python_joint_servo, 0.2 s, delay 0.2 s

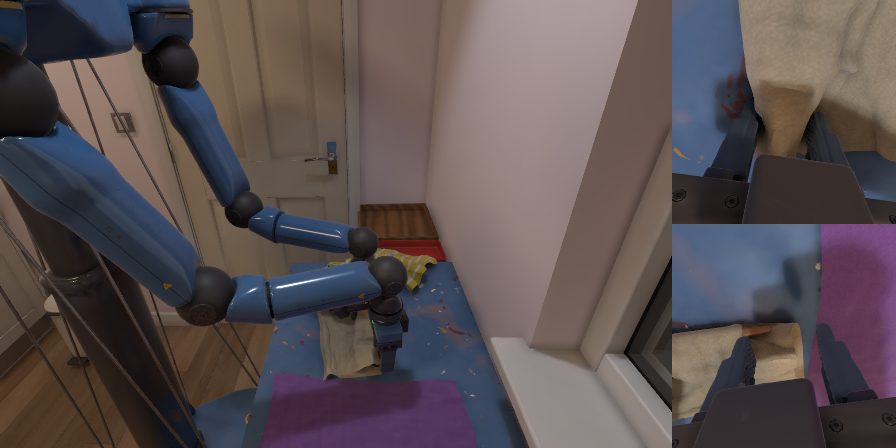R joints -16 20 72 3 -91 6, 538 -72 876, -1 6 -100, 17 -98 -6, 56. L joints -16 13 75 0 -88 -76, 496 92 837, 0 0 -100, -100 3 0, 44. Torso joints 790. Base. Camera 494 -612 1504, -7 87 -48, 100 6 -5
right.servo_j([-0.277, 0.351, 1.252, 0.059, -1.595, 0.105])
right.gripper.move(0.056)
left.servo_j([-0.287, 0.227, 1.307, 0.003, -1.533, -1.319])
left.gripper.move(0.044)
torso.move(0.790)
base.move(0.000, 0.000, 0.000)

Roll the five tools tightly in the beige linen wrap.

right.servo_j([-0.263, 0.334, 1.236, 0.086, -1.559, 0.089])
right.gripper.move(0.048)
